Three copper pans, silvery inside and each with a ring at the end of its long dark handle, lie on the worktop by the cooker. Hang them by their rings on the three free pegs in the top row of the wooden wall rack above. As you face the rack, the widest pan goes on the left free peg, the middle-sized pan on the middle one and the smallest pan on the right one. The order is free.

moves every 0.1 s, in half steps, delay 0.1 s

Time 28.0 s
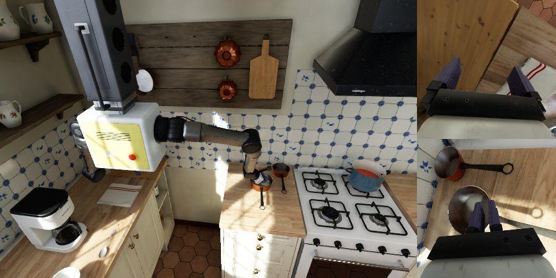C532 R582765536568567529523518404021e544658492 L355779589513599504507503400094e316717514

hold
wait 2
R500500500
hold
R500504500500498500500
R509522504
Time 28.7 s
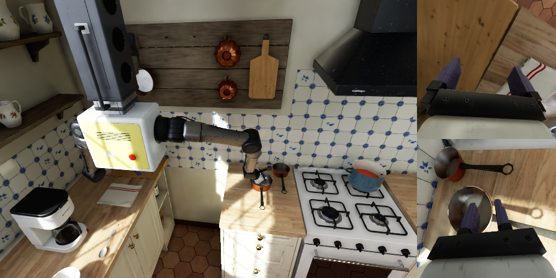C532 R582765536568567529523518404032e545658492 L355779589513599504507503400094e316717514

R516542508500498500500
R516552513
R512550510500498500500
R510544511
R506542509500500500468
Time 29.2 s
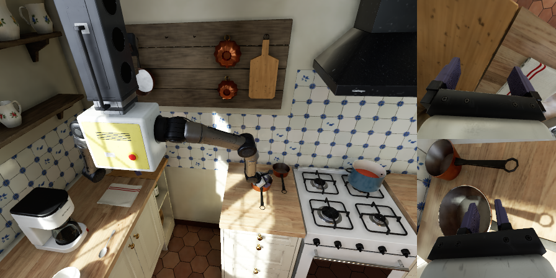C532 R586775538568567530525518405032e540667497 L355779589513599504507503400094e316717514

R503540509
R502536508
R501520506
R501508503
R502500501
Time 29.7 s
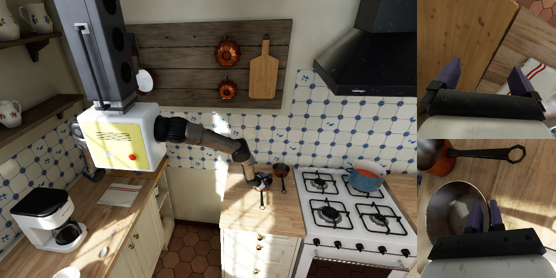C532 R586783540568567530524518405013e533678501 L355779589513599504507503400094e316717514

hold
hold
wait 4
R498498499
R497488498
R494472494
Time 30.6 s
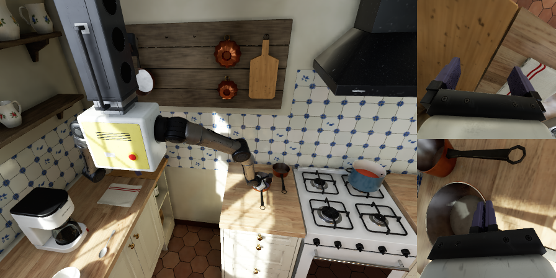C532 R586783540568567530524518405003e533678501 L355779589513599504507503400094e316717514

R495446492503500499500e539440485
R494424491
R490414489
R489416488
R490426489
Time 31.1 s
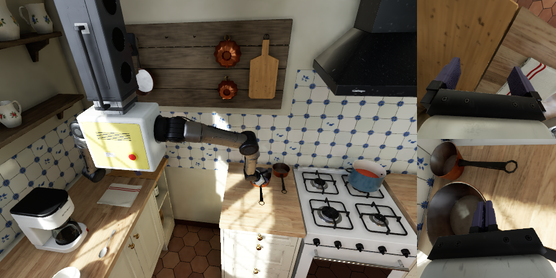C532 R583768538568567530525518405003e542663496 L355779589513599504507503400094e316717514

R493440493
R498464496
R500484500
hold
hold
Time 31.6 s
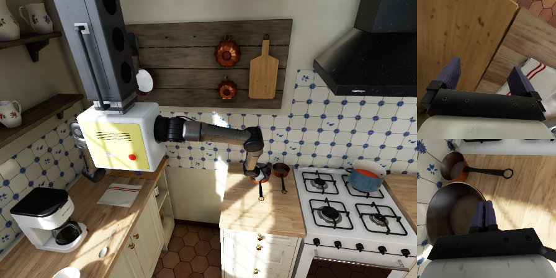C532 R582759536568567530524518405003e547653489 L355779589513599504507503400094e316717514

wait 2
R503494499
R504494500
R503494502503500502500
R501496503
hold
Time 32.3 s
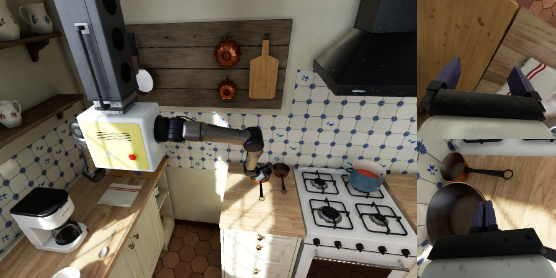C532 R582758536568567530524518405003e547653488 L355779589513599504507503400094e316717514

hold
R487484508509504504500
R472468518516510508500
R453448532527518513500
R441434543534524517500
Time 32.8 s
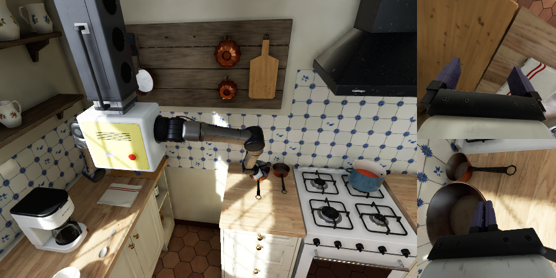C532 R577753539567567532517529406003e548650486 L355779589513599504507503400094e316717514

R430424550541526522500
R426420552541528524500
R421418551542530527500
R420418553542530527500
R420418553542528527500
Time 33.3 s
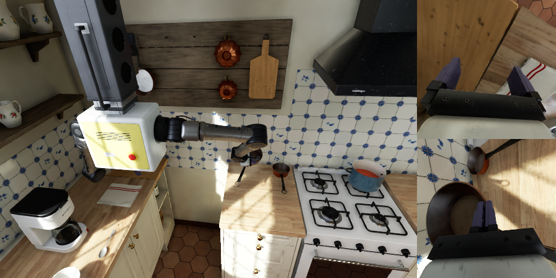C532 R560736550562568538487557419003e549644481 L355779589513599504507503400094e316717514

R420416553541528529500
R421416551538528529500e501482513
R420416553537530531500e500484522
R420416553539530532500e499494521
R418416549539528532500e496498524
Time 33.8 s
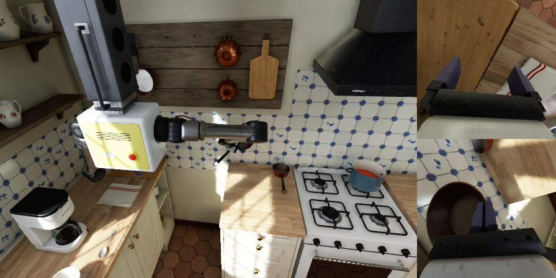C532 R539715563556570545452571449003e550640483 L355779589513599504507503400094e316717514

R418416549536528533500
R420414550536526533500
R419416548535526535500
R417414547534526536500
R417414547533526538500
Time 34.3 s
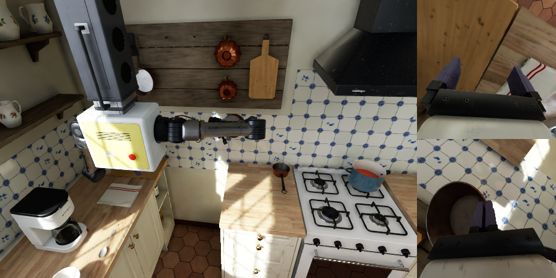C532 R518694575546572552422561486003e549639491 L355779589513599504507503400094e316717514

R418414545531526537500
R417414544531526537500e485490564
R417414544530524538500
R418412542529522540500
R416412541528522542500
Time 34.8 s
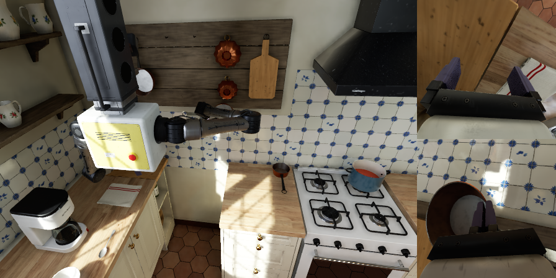C532 R497673586534572561406528520003e545638506 L355779589513599504507503400094e316718514

R416412541525520542500
R417412539522518543500
R417412537522516543500
R417410537521516545500e458482568
R415410535517514547500e458478565
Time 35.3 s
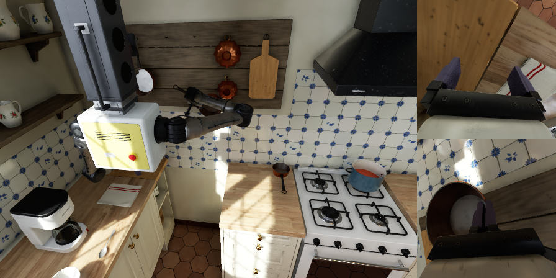C532 R475651596517570570409483538003e538636523 L355779589513599504507503400094e316718514

R416408534514510548500
R416410531513506546500
R416410531510504547500
R414408530506502549500
R415406528503498550500e446478553
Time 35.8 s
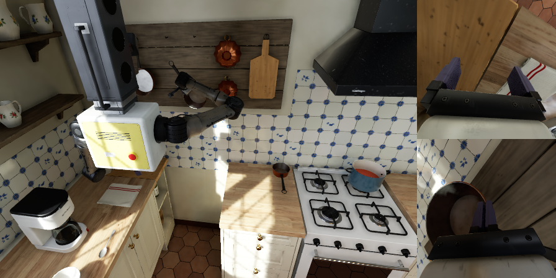C532 R453628605491565575430442542003e526633539 L355779589513599504507503400094e316717514

R413406527502494549500e446476551
R416408527500492548500
R421410523497488546500
R428418520494486542500
R444436516495488530500
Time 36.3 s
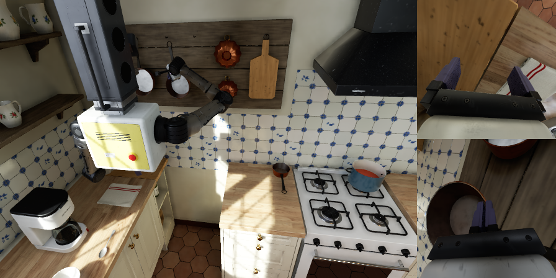C532 R431605611458556572460418541003e512629552 L355779589513599504507503400094e316718514

R462454511497490519500
R482474505499494509500
R494490501
hold
hold
hold
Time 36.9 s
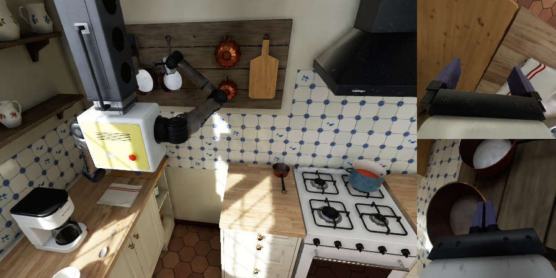C532 R424598613447552567469415542003e505627557 L355779589513599504507503400094e316718514

hold
hold
R500498500
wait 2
R500496500
hold
R492494509502502497500
R477490521
R469488533
R473490538
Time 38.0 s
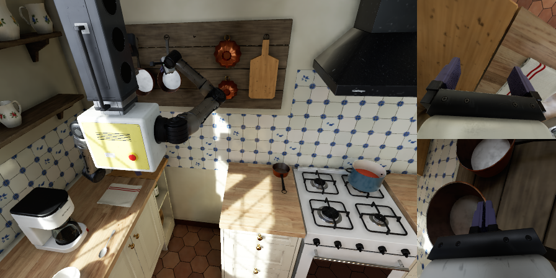C532 R420597616448552568469415542003e502626558 L355779589513599504507503400094e316718514

R485494538
R496498536
R504502534
R506506530
R506510528502500497500
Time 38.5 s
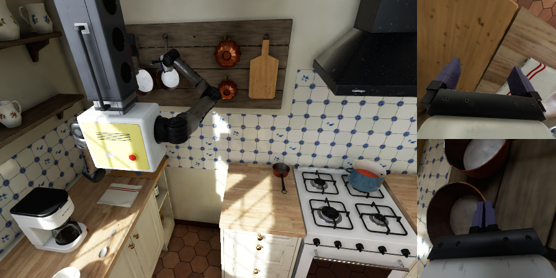C532 R418597626448552568469415542003e496625561 L355779589513599504507503400094e316718514

R505514522505500496500
R505514518507500497500
R505514515508500498500e507512497
R502510511e507506497
R501504506504502498500e503504499
